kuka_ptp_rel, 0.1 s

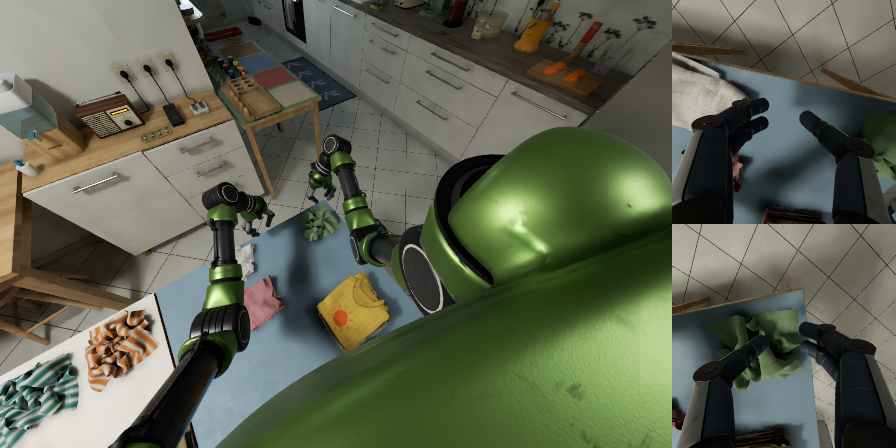R joints 19 26 82 43 -112 92, 594 -326 895, -1 0 -100, -10 -100 0, 33, tips 0 -26 145, 12 25 147, -12 25 147. L joints -24 30 75 31 -86 123, 606 -62 895, 0 6 -100, 11 -99 -6, 34, tips 0 26 146, 12 -25 147, -12 -25 147. Torso joints 628. Base. Camera 91 -41 1619, 43 -30 -85, -58 -82 0

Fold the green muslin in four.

R: PTP_REL {A1 0.07, A2 -0.16, A3 -0.94, A4 -0.25, A5 0.58, A6 -1.16}
R: GRIP(33.2)
L: PTP_REL {A1 -1.00, A2 0.50, A3 -0.97, A4 -0.22, A5 1.56, A6 0.71}
L: GRIP(33.9)
